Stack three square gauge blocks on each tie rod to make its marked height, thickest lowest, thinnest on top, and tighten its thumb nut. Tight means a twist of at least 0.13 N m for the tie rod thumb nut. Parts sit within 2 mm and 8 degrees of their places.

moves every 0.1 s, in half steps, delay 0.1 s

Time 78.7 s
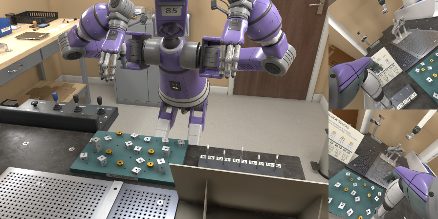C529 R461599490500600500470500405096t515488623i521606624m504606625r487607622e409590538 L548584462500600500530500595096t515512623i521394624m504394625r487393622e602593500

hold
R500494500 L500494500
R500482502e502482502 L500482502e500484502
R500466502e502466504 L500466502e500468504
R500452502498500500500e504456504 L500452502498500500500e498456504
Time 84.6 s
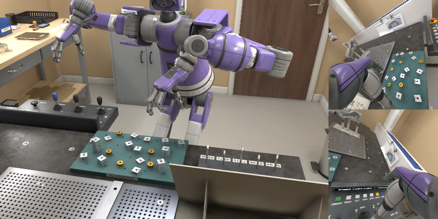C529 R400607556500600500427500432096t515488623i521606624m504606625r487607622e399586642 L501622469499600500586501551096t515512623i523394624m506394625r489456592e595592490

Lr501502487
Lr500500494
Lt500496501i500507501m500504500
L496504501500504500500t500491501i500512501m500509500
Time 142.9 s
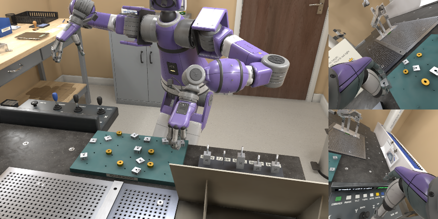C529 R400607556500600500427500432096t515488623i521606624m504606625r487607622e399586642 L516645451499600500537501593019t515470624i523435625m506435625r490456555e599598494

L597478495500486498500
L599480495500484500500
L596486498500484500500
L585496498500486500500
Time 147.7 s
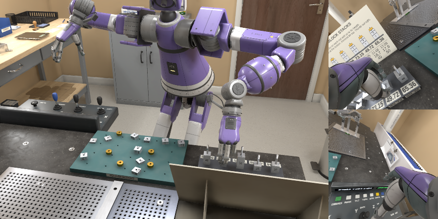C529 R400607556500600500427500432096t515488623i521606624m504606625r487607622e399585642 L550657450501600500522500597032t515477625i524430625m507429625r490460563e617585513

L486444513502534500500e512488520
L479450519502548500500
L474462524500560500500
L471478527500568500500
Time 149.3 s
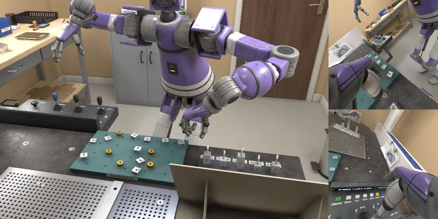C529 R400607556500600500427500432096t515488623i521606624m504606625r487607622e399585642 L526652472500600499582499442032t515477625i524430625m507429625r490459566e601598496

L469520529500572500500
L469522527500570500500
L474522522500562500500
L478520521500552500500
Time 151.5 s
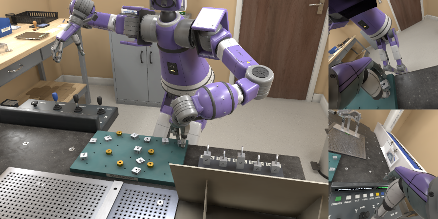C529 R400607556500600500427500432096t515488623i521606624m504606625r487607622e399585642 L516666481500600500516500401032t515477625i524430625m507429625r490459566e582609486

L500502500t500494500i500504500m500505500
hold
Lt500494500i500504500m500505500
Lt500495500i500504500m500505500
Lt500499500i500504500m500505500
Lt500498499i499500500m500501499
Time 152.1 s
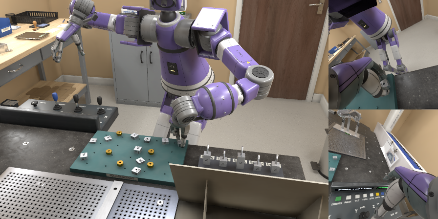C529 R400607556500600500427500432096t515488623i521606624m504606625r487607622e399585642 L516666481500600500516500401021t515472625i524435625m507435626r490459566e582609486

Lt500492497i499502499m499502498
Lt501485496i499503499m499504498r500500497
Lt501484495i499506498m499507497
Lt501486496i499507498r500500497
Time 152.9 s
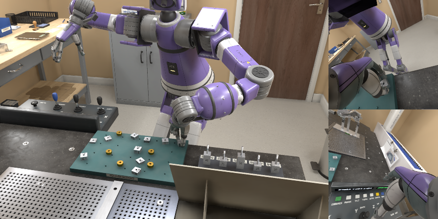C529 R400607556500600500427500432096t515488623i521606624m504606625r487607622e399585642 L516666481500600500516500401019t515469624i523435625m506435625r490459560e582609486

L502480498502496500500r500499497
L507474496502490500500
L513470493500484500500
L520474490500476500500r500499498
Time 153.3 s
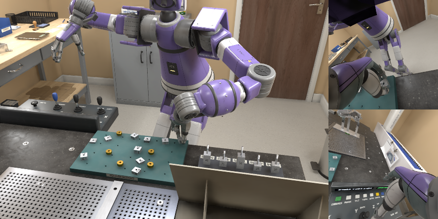C529 R400607556500600500427500432096t515488623i521606624m504606625r487607622e399585642 L518661480500600500523500403019t515469624i523435625m506435625r490458557e584607486

L526480486500468500500
L527486484500466500500
L527488484500466500500
L527488484500464500500
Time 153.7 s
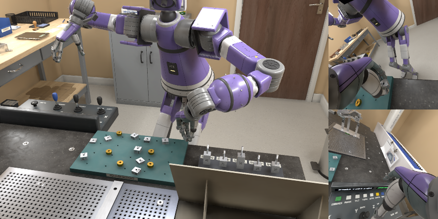C529 R400607556500600500427500432096t515488623i521606624m504606625r487607622e399585642 L523657477500600500546500411019t515469624i523435625m506435625r490458556e593603490

L527488484500464500500
L527490484500466500500
L527490484500464500500
L527488484500464500500
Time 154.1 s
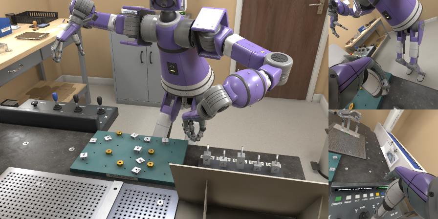C529 R400607556500600500427500432096t515488623i521606624m504606625r487607622e399586642 L529655473500600500569500427019t515469624i523435625m506435625r490458556e601599496

L527488484500466500500
L529490484500464500500t500487497m500507498r499499500
L527490484500464500500
L527488484500466502500
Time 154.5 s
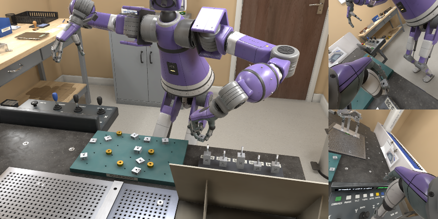C529 R400607556500600500427500432096t515488623i521606624m504606625r487607622e399585642 L536653469500600500586500449019t515469624i523435625m506435625r489457556e608594502

L527488484500466502500
L527490484500464500500
L527490484500464500500
L527490484500464500500
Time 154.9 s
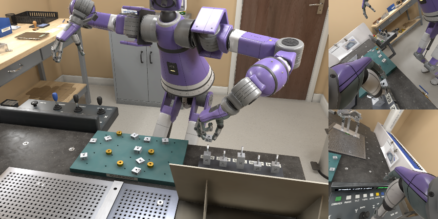C529 R400607556500600500427500432096t515488623i521606624m504606625r487607622e399585642 L542650466500600501596501474019t514469625i523435625m506435625r489457556e613589508

L527488484498464500500
L527488484498466500500
L528490486500466500500
L528490486500464500500
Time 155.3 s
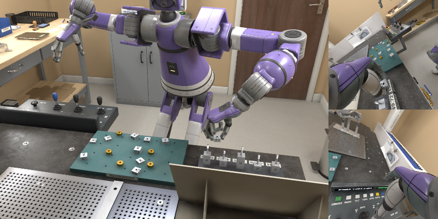C529 R400607556500600500427500432096t515488623i521606624m504606625r487607622e399585642 L548648462499600500600501501019t514469625i523435625m506435625r489457556e617584514

L527490484500464500500e514488526
L527490484500466500500
L527488484500464500500
L528490486500466500500
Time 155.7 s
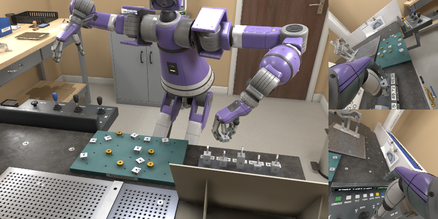C529 R400607556500600500427500432096t515488623i521606624m504606625r487607622e399585642 L554646458499600500596500528019t514469625i523435625m506435625r489457556e620580520

L527488484500466500500
L527488484500464500500
L527488484500464500500
L527488484500466500500
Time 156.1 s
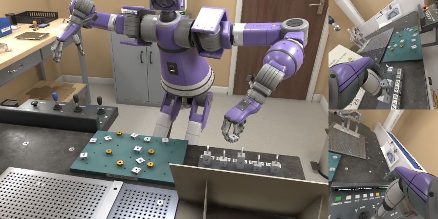C529 R400607556500600500427500432096t515488623i521606624m504606625r487607622e399585642 L560643455499600500585501553019t514469625i523435625m506435625r489457556e622577525

L527490482498464500500
L527490484498464500500
L527488484500466500500
L527490484500466500500
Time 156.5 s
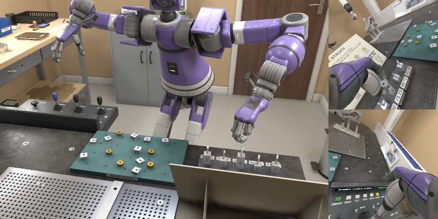C529 R400607556500600500427500432096t515488623i521606624m504606625r487607622e399585642 L566641451499600500568501573019t514469625i523435625m506435625r489457556e622573528

L527490484500464500500
L527490484500464498500
L527494484500464498500
L527498484500464500500
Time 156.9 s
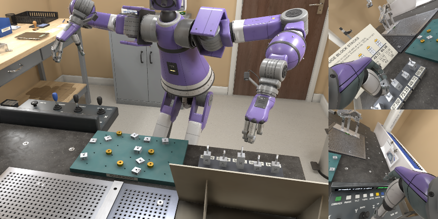C529 R400607556500600500427500432096t515488623i521606624m504606625r487607622e399585642 L572639447500600499545501589019t514469625i523435625m506435625r489457556e622569529

L528506486500464500500
L524516487500468500500
L518524488500474500500
L512530491500482500500
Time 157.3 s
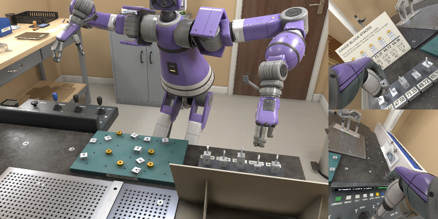C529 R400607556500600500427500432096t515488623i521606624m504606625r487607622e399585642 L577642444499600500523501597019t514469625i523435625m506435625r489457556e621569528

L507530496500490500500
L504524499
L502518500
hold
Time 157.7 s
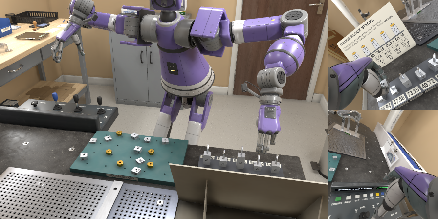C529 R400607556500600500427500432096t515488623i521606624m504606625r487607622e399585642 L578648444499600500518500598019t514469625i523435625m506435625r489457556e621571526

hold
hold
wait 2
L498502500
L496506499
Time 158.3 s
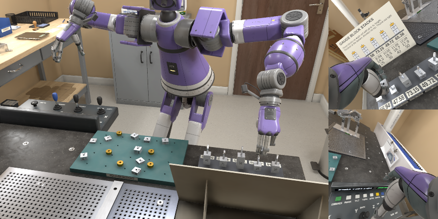C529 R400607556500600500427500432096t515488623i521606624m504606625r487607622e399585642 L578648444499600500518501598019t514469625i523435625m506435625r489457556e621571526

L496510499500500498500
L498510498
L498510500
L500512500
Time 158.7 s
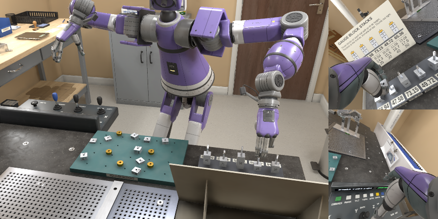C529 R400607556500600500427500432096t515488623i521606624m504606625r487607622e399585642 L577650443500600499518501598019t514469625i523435625m506435625r489457556e621572525

L500512500
L500512500
L500510500
L500510500
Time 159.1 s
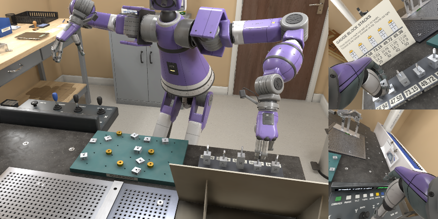C529 R400607556500600500427500432096t515488623i521606624m504606625r487607622e399585642 L577653443500600499518501598019t514469625i523435625m506435625r489457556e621573524

L500510500
L500510500
L500512500
L498512500
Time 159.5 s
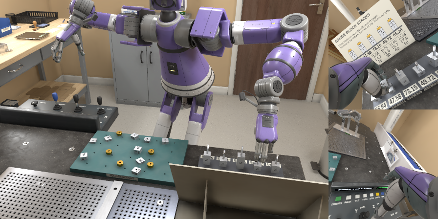C529 R400607556500600500427500432096t515488623i521606624m504606625r487607622e399585642 L577656444500600499518501598019t514469625i523435625m506435625r489457556e621574523

L498510500
L500510500
L500510500
L500510500
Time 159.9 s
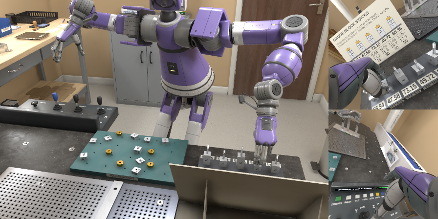C529 R400607556500600500427500432096t515488623i521606624m504606625r487607622e399585642 L577658444500600499518501598019t514469625i523435625m506435625r489457556e620575522

L500510500
L500512500
L500512500
hold
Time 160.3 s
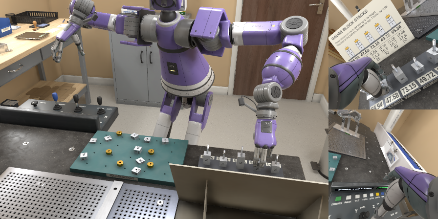C529 R400607556500600500427500432096t515488623i521606624m504606625r487607622e399585642 L577660443500600499518501598019t514470625i523435625m506435625r489457556e620576522

L500500500
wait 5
L500500500t501492498i500504499m500504498
L500498500t500499500i500501500m500501500
Lt500501500i500499500m500499500
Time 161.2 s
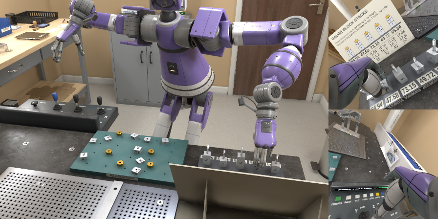C529 R400607556500600500427500432096t515488623i521606624m504606625r487607622e399585642 L577660444500600499518501598020t514470625i524435625m506435625r489457556e620576522

Lt500501500i500498500m500499500
Lt500502500i500498500m500498500
Lt500502500i500497500m500497500
Lt500506500i500496500m500495500r500501503
L500494500t501505500i500497500m500497500r501502506
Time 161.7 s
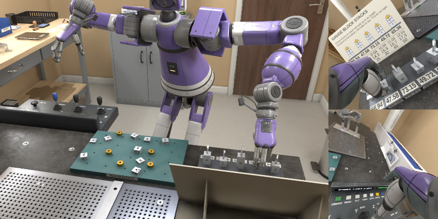C529 R400607556500600500427500432096t515488623i521606624m504606625r487607622e399585642 L577660444500600499519501598026t514473625i524432625m506432626r489457556e620576522

L500484500i500499500r501503507
L496468501t501501500r501502506
L488452501500502500500r500501504
L475444499502504500500r500500503
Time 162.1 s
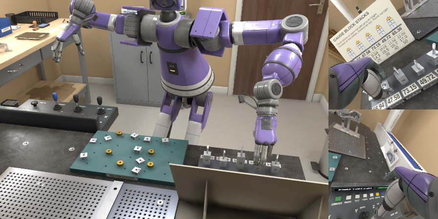C529 R400607556500600500427500432096t515488623i521606624m504606625r487607622e399585642 L577655444500600499519501598033t515477625i524430625m506429625r490460564e621573523

L457444499502504500500
L436452497500506500500
L418466497500508500500
L405480498500508500500
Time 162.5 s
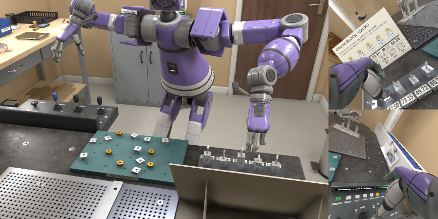C529 R400607556500600500427500432096t515488623i521606624m504606625r487607622e399585642 L565643443501600500523500597033t515477625i524430625m506429625r490460566e619576520

L399494497500508500500
L393506498500510502500
L395514498500510502500
L397518498500510500500
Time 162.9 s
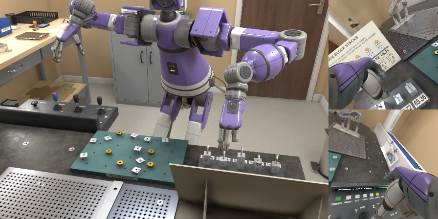C529 R400607556500600500427500432096t515488623i521606624m504606625r487607622e399585642 L543643443500600500529500596033t515477625i524430625m506429625r490460566e612590506

L397524498500510500500e438568438
L399526497500508500500
L397526498500510500500
L397528498500510500500
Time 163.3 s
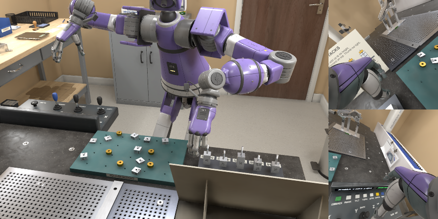C529 R400607556500600500427500432096t515488623i521606624m504606625r487607622e399586642 L520648443500600501536499593033t515477625i524430625m506429625r490460566e597605494

L399528497498510500500
L400528499498510500500
L400528499500508500500
L402528499500508500500e415528477
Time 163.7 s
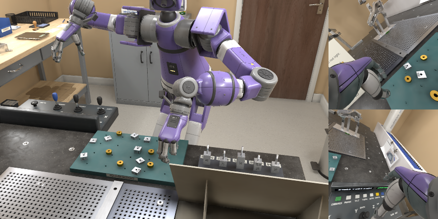C529 R400607556500600500427500432096t515488623i521606624m504606625r487607622e399586642 L498654442500600501543499590033t515477625i524430625m506429625r490460566e578615486

L414526498498508500500e425520483
L428524499498506502500e439516491
L449524499500504502500
L467520499498504500500
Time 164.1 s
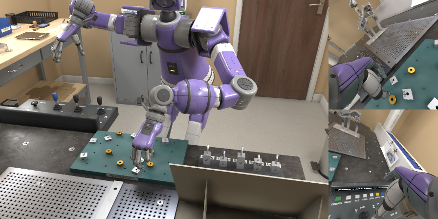C529 R400607556500600500427500432096t515488623i521606624m504606625r487607622e399585642 L480660442500600501547499588033t515477625i524430625m506429625r490460566e564619484

L486518501
L496512501
L500504500500500502500
hold
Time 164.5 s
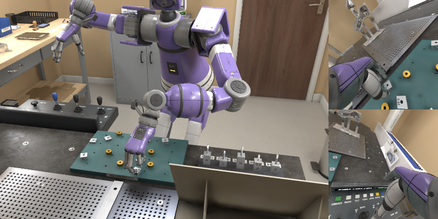C529 R400607556500600500427500432096t515488623i521606624m504606625r487607622e399585642 L477663442500600500549500587033t515477625i524430625m506429625r490460566e562620484

hold
L500500500
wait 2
L498510498
L498520498500498498500
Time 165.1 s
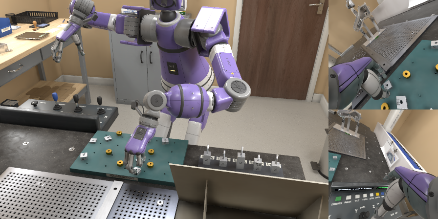C529 R400607556500600500427500432096t515488623i521606624m504606625r487607622e399585642 L477663442500600500549500587033t515477625i524430625m506429625r490460566e562620484

L500520500
L500514500
L500508500
hold
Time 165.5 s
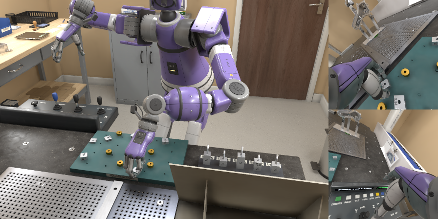C529 R400607556500600500427500432096t515488623i521606624m504606625r487607622e399585642 L477667442501600500548500588033t515477625i524430625m506429625r490460566e561622485

hold
L500500500
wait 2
Lt500493500i500504501m500505500
L500502500
Lt500493500i500505500m500505500
Lt500494500i500507500m500506500
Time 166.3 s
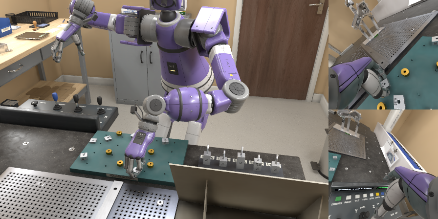C529 R400607556500600500427500432096t515488623i521606624m504606625r487607622e399585642 L477667442501600500548500588024t515472625i524433626m506434626r490460566e561622485

Lt500499499i500507499m500503499
Lt500494498i500503499
Lt501488496i499504498m500503498r500500498
Lt502481495i499505498m500505498r500500497
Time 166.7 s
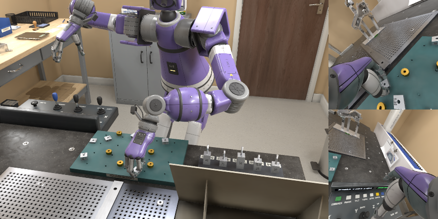C529 R400607556500600500427500432096t515488623i521606624m504606625r487607622e399585642 L477667442501600500548500588021t515472625i524437626m506436625r490460566e561622485

Lt502483495m500506498
Lt502485496i499507498r500500497
Li499508498m500507497r500500497
hold
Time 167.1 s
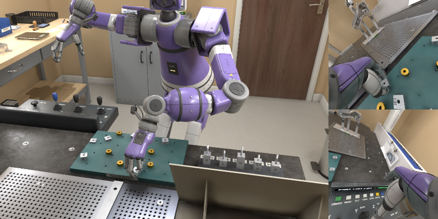C529 R400607556500600500427500432096t515488623i521606624m504606625r487607622e399585642 L477667442501600500548500588019t515470624i524436626m507435625r490460562e561622485

L500498500r500500497
L502490500
L508480500
L525470501500498500500r500499498
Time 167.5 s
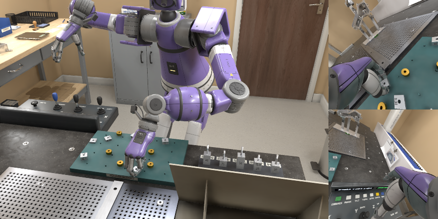C529 R400607556500600500427500432096t515488623i521606624m504606625r487607622e399585642 L477665442501600500548500588019t515470624i524436626m507435625r490460559e562621484

L543464501500496500500
L566464500500494502500
L584470502500492500500r500499499
L595474502500492500500
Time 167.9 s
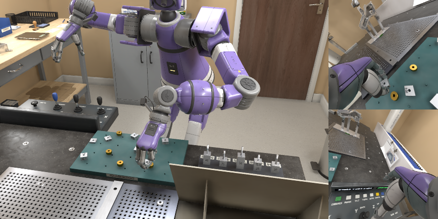C529 R400607556500600500427500432096t515488623i521606624m504606625r487607622e399585642 L491658442500600499544500590019t515470624i524436626m507435625r490458557e575617486

L595476502500492500500e585462523
L598476501502490500500r499499499
L599478503502490500500
L597478502500492500500
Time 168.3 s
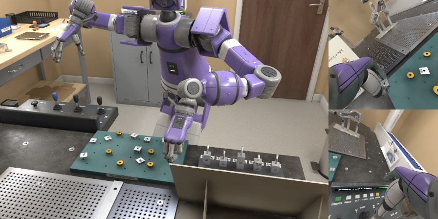C529 R400607556500600500427500432096t515488623i521606624m504606625r487607622e399585642 L512653443500600500537500593019t515470624i524436626m507435625r489457556e593609492

L598476501500492500500
L598476501502490500500
L598476501502490500500
L598476501500492500500
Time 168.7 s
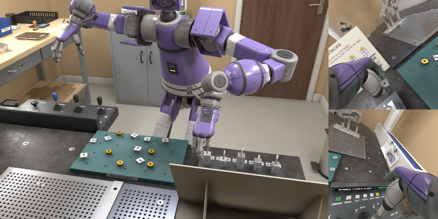C529 R400607556500600500427500432096t515488623i521606624m504606625r487607622e399585642 L534647443500600500531500595019t515470624i524436626m507435625r489457556e609596503

L599478503500492500500
L599480503500490500500
L598482501500490500500
L600488501502490500500e525442558
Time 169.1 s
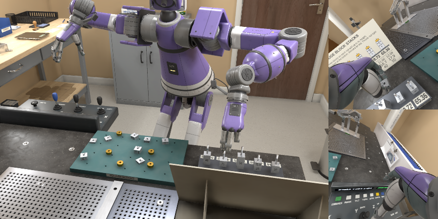C529 R400607556500600500427500432096t515488623i521606624m504606625r487607622e399585642 L556643443499600499524501597019t515470624i524436626m507435625r489457556e618579516

L595494502502492500500
L582504501500492500500
L567516500500492500500
L547524500
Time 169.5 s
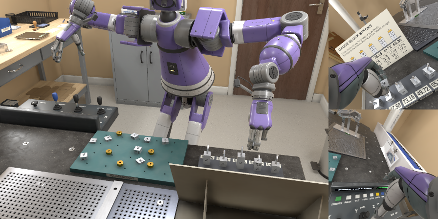C529 R400607556500600500427500432096t515488623i521606624m504606625r487607622e399585642 L574644443499600500518500598019t515470624i524436626m507435625r489457556e621570525

L527528500
L511522502
L504516501
hold
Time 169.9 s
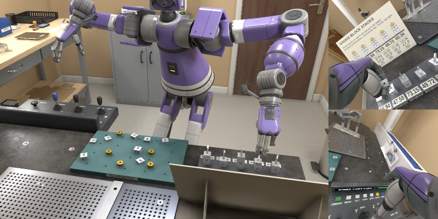C529 R400607556500600500427500432096t515488623i521606624m504606625r487607622e399585642 L578649444499600500518500598019t515470624i524436626m507435625r489457556e621570525

hold
hold
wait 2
L500502500500498500500t503485496m499506498
L498508498500496500500
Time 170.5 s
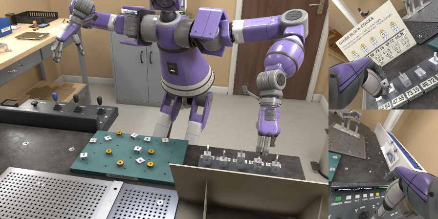C529 R400607556500600500427500432096t515488623i521606624m504606625r487607622e399585642 L578649444499600500517500599019t515470624i524436626m507435625r489457556e621570525

L498510498
L500510500
L500512500
L500512500
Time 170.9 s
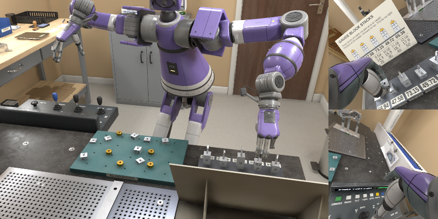C529 R400607556500600500427500432096t515488623i521606624m504606625r487607622e399585642 L578651443500600500516500599019t516470625i524435626m506435625r489457556e621572524

L500512502
L500512500
L500510500
L500510500
